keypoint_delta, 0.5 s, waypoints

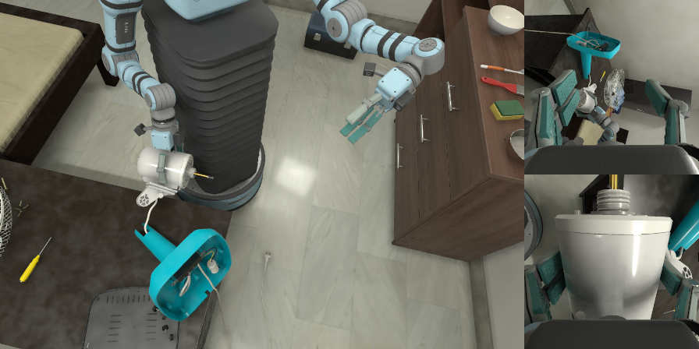R -200 876 482, 2 92 -40, -16 -39 -91, 106. L 246 568 437, -71 38 -60, -28 -92 -26, 88. Camera 966, 7 88 48, 100 -9 0

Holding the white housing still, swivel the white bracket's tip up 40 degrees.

R468503509499497476517491498 L500499502501501500501501499
